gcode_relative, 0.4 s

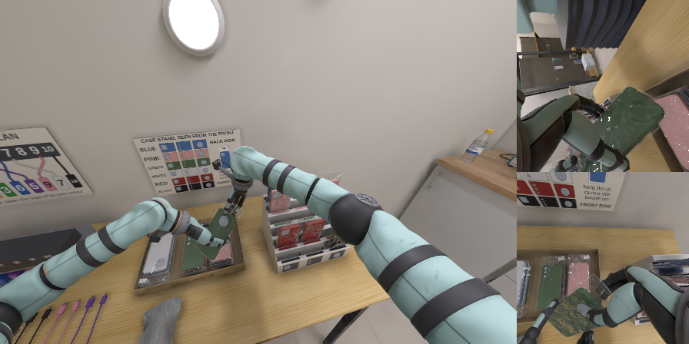R 490 151 243, -51 43 -74, 72 -26 -64, 27, tips 12 19 105, 20 59 105, 5 58 105. L 436 187 196, 67 -25 -70, 48 86 16, 76, tips 12 5 104, 18 -83 105, 3 -84 105. Base. Head 6 32. Camera 109 12 675, 82 9 -57, 11 -99 0

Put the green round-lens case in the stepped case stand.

T1 G91 G1 X-4.6 Y4.1 Z-5.5 A0.0 B0.0 C0.0 S11.1
T1 M100 (thumb) 0.1 6.7 -0.9
T1 M100 (index) 0.0 -5.6 0.0
T1 M100 (middle) 0.0 -7.2 -1.0
T2 G91 G1 X0.0 Y0.0 Z0.0 A0.0 B0.0 C0.0 S61.0
